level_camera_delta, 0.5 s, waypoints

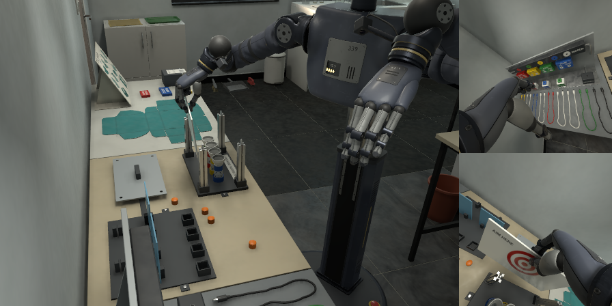R -131 512 1245, -4 100 -2, -96 -4 -27, 0, tips 16 41 123, 23 53 125, 6 52 125, -10 43 56, -22 42 51. L 236 313 615, 0 100 0, 70 0 71, 96, tips 15 12 123, 21 -106 124, 4 -106 125, -13 -107 122, -28 -104 102. Base. Camera 1638, 0 48 88, 100 -1 0

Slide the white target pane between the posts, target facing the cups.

R505483610501500501501t507546466i493473484m497474481r500500500l500500500 L500500500500500500500 B500500500
